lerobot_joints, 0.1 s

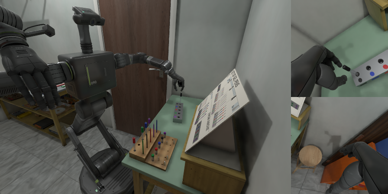R joints 107 79 -61 118 -90 99 -143, 368 -361 437, 0 0 -100, 100 0 0, 96, tips 15 -12 123, 21 106 124, 4 106 125, -13 107 122, -28 104 102. L joints 109 103 -115 115 55 -53 46, 378 526 169, 6 3 -100, -93 -36 -6, 12, tips 15 -27 124, 15 -66 125, 7 -44 74, -10 -40 66, -21 -39 59. Torso joints 296. Base. Camera 797 -464 589, -56 72 -42, 79 61 -2
{"right_j1.pos": 107.2, "right_j2.pos": 79.5, "right_j3.pos": -60.7, "right_j4.pos": 117.7, "right_j5.pos": -89.8, "right_j6.pos": 98.6, "right_j7.pos": -142.7, "right_grip.pos": 100, "right_thumb_x.pos": 14.9, "right_thumb_y.pos": -12.1, "right_thumb_z.pos": 123.1, "right_index_x.pos": 21.1, "right_index_y.pos": 105.7, "right_index_z.pos": 124.2, "right_middle_x.pos": 3.9, "right_middle_y.pos": 106.3, "right_middle_z.pos": 125.3, "right_ring_x.pos": -12.5, "right_ring_y.pos": 106.7, "right_ring_z.pos": 121.6, "right_little_x.pos": -28.2, "right_little_y.pos": 104.4, "right_little_z.pos": 102.2, "left_j1.pos": 109.1, "left_j2.pos": 103.1, "left_j3.pos": -115.0, "left_j4.pos": 115.4, "left_j5.pos": 54.5, "left_j6.pos": -52.6, "left_j7.pos": 45.8, "left_grip.pos": 13, "left_thumb_x.pos": 14.9, "left_thumb_y.pos": -27.4, "left_thumb_z.pos": 124.4, "left_index_x.pos": 15.5, "left_index_y.pos": -66.1, "left_index_z.pos": 125.3, "left_middle_x.pos": 6.6, "left_middle_y.pos": -43.8, "left_middle_z.pos": 73.8, "left_ring_x.pos": -9.8, "left_ring_y.pos": -40.0, "left_ring_z.pos": 65.7, "left_little_x.pos": -21.4, "left_little_y.pos": -39.3, "left_little_z.pos": 59.5, "t1.pos": 296.2, "forward.pos": 0.0, "left.pos": 0.0, "turn_left.pos": 0.0}

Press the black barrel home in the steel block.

{"right_j1.pos": 107.2, "right_j2.pos": 79.5, "right_j3.pos": -60.7, "right_j4.pos": 117.7, "right_j5.pos": -89.8, "right_j6.pos": 98.6, "right_j7.pos": -142.7, "right_grip.pos": 100, "right_thumb_x.pos": 14.9, "right_thumb_y.pos": -12.0, "right_thumb_z.pos": 123.1, "right_index_x.pos": 21.1, "right_index_y.pos": 105.6, "right_index_z.pos": 124.3, "right_middle_x.pos": 3.9, "right_middle_y.pos": 106.3, "right_middle_z.pos": 125.3, "right_ring_x.pos": -12.6, "right_ring_y.pos": 106.7, "right_ring_z.pos": 121.6, "right_little_x.pos": -28.2, "right_little_y.pos": 104.3, "right_little_z.pos": 102.2, "left_j1.pos": 108.9, "left_j2.pos": 103.1, "left_j3.pos": -115.2, "left_j4.pos": 115.3, "left_j5.pos": 54.5, "left_j6.pos": -52.3, "left_j7.pos": 45.9, "left_grip.pos": 13, "left_thumb_x.pos": 15.0, "left_thumb_y.pos": -27.3, "left_thumb_z.pos": 124.5, "left_index_x.pos": 15.1, "left_index_y.pos": -66.4, "left_index_z.pos": 125.2, "left_middle_x.pos": 6.5, "left_middle_y.pos": -44.0, "left_middle_z.pos": 73.8, "left_ring_x.pos": -9.9, "left_ring_y.pos": -40.8, "left_ring_z.pos": 65.2, "left_little_x.pos": -21.3, "left_little_y.pos": -39.4, "left_little_z.pos": 59.4, "t1.pos": 296.2, "forward.pos": -0.1, "left.pos": -0.1, "turn_left.pos": 0.0}
